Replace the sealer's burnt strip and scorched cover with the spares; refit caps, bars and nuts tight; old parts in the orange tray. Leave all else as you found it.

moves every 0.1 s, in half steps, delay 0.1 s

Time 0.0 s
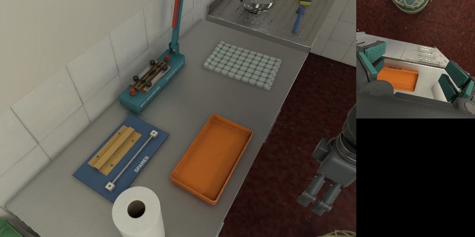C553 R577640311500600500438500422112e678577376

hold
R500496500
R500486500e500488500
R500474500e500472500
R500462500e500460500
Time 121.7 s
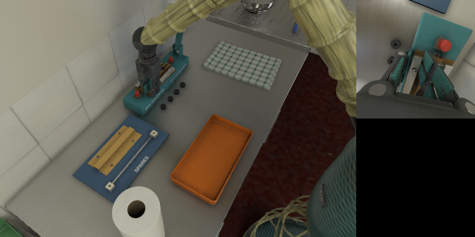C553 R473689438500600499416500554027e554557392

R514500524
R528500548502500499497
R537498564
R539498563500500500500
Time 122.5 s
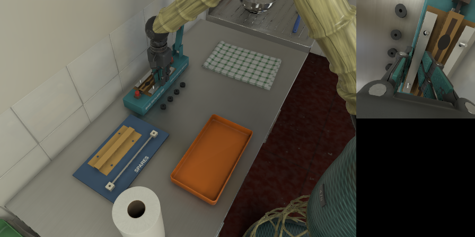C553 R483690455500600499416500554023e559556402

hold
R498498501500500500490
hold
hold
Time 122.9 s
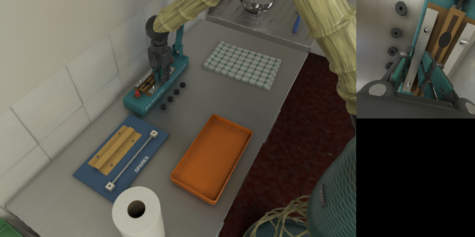C553 R483689456500600499416500554019e559557403

R499500498
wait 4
R499500498
hold
R499500498
R499500498
hold
hold
R499496498
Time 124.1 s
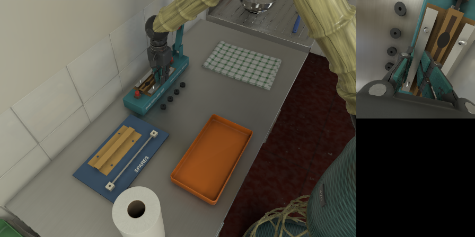C553 R482689455500600499416500554018e559557403

R499490498
R500482500
R500476500
R500472500
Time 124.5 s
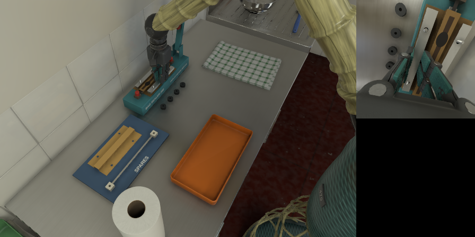C553 R482686455500600499416500554018e560555402

R499470498
R499474498e512488497
R503480498e512488497
R521482488e520480491
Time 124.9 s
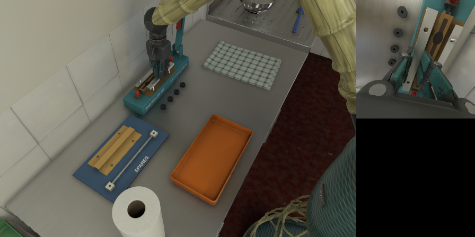C553 R482682455500600500416500554018e562554401

R541484471e530468480
R564488455e541458471
R580492446e550454466
R587498442e553454464
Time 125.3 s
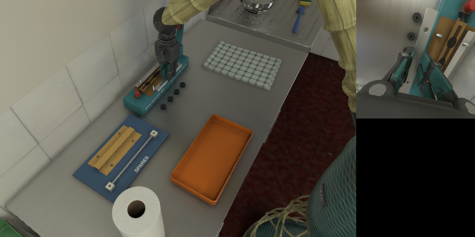C553 R493679448499600500416500554018e568547397

R587502442e552458465
R578512447e541468471
R567526456e527482482
R546548471
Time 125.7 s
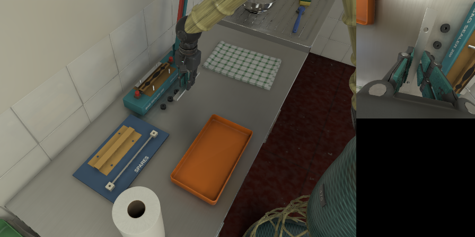C553 R510681437499600500416499554018e579538390

R527568482
R511580491
R502578496
R500560500e466528529
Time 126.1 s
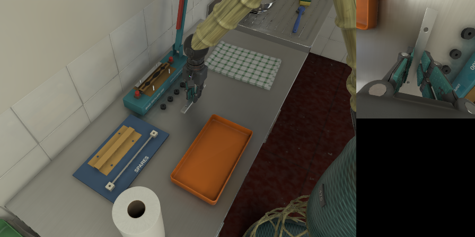C553 R515698434500600499416501554018e572543394

R500540500e478520522
R502520499e490510511
Re497504502
hold
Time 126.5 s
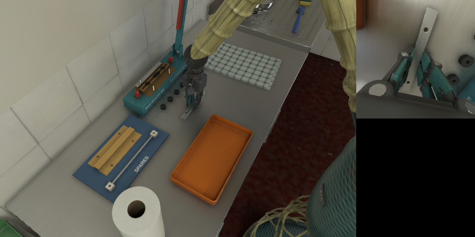C553 R516704434500600499416500554018e569546397

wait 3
R500498500
hold
R500498500
R500498500
hold
hold
R500500500500500500510
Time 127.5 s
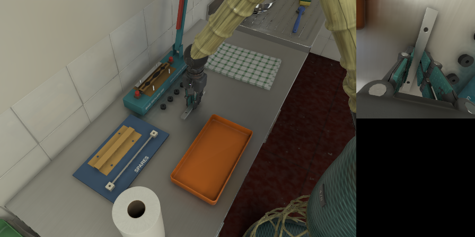C553 R515704434500600499416500554018e569546397

hold
hold
hold
R500492500
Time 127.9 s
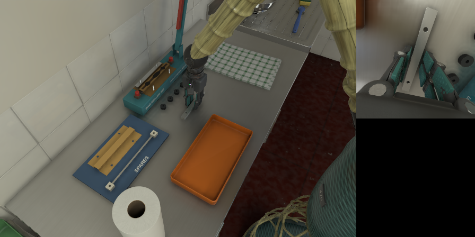C553 R515704434500600499416500554028e569546397

R500480500
R501462497
R501446497
R500438500
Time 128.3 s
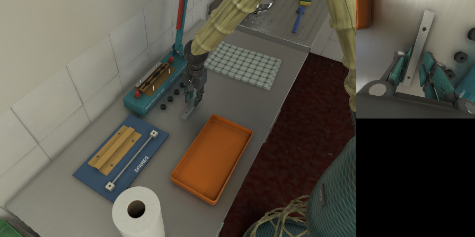C553 R515698434500600499416500554028e572544395

R500432500500504500500e538470473
R491438501500508500500e529476474
R473448502502510499500e510488473
R446462506502512499500e483506480
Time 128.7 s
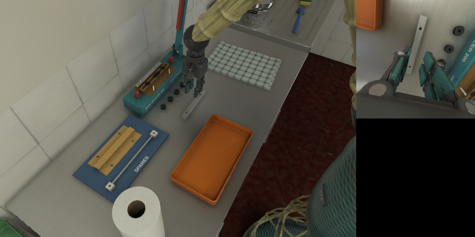C553 R513683434500600500419500558028e579537388

R415480510500512500500e455524487
R397494514500512500500e439538494
R391500515500512500500
R390500513500512500500
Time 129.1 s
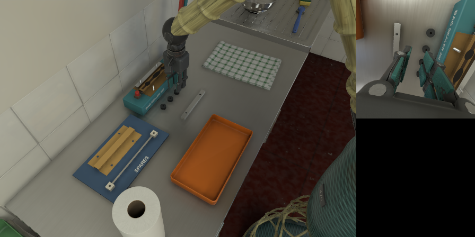C553 R496680437500600500424500564028e571542386

R388500514501512502500
R388502514501512502500
R388502514501512502500
R394502513501512502500
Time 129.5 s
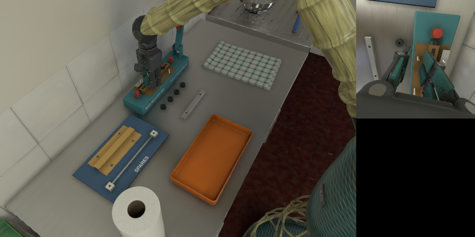C553 R471680440501600500430500571028e556554386

R405502512499508503500
R425506511499504503500
R448514510501502502500
R471514505
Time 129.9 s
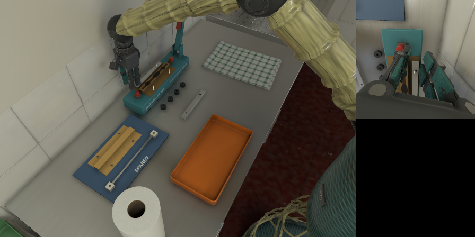C553 R453681442500600499434501575028e544567387

hold
hold
hold
hold
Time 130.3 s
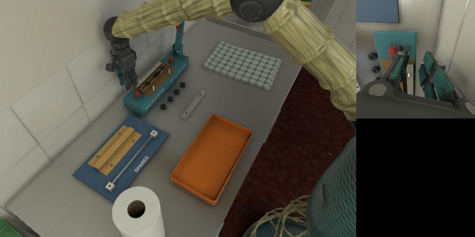C553 R450682442500600500434500575028e542570388

R500504500
R500506500
R502510499
R502510499
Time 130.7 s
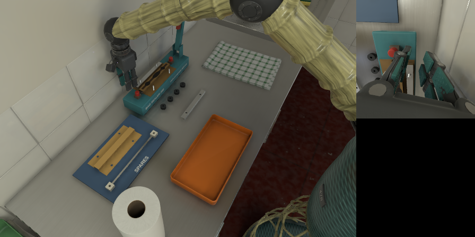C553 R450684442500600500434500575028e541571388

R502510499
R500510500
R500512500
R502512499
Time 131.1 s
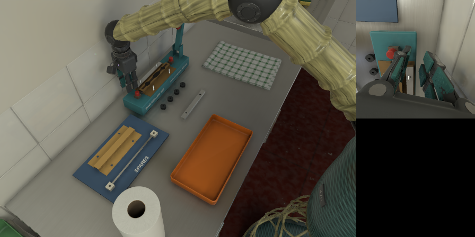C553 R450686442500600500434500575028e541571388

R502510499
R501510497
R501510497
R505508497
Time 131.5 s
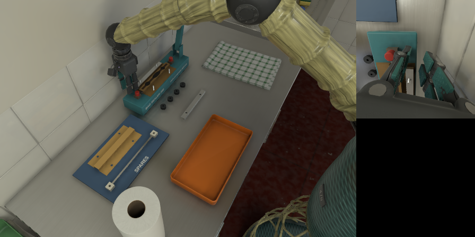C553 R450688442500600500434500575028e540572389

R505504497
R505500497
R503500498
R505500501
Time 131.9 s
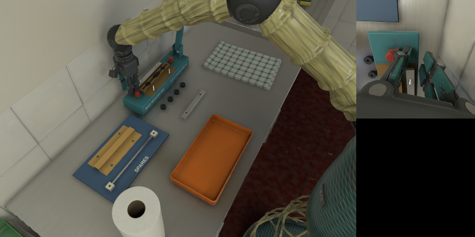C553 R451689442500600500434500575028e540572388

R506500506500498500500
R507498508500494500500
R508498507500488500500
R508500507500480500500
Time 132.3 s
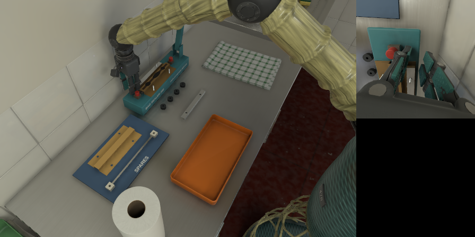C553 R453689443500600500431500573028e541571389

R510500508500474500500
R510498508500476500500e513492527
R510498508500480500500
R508500507500482500500
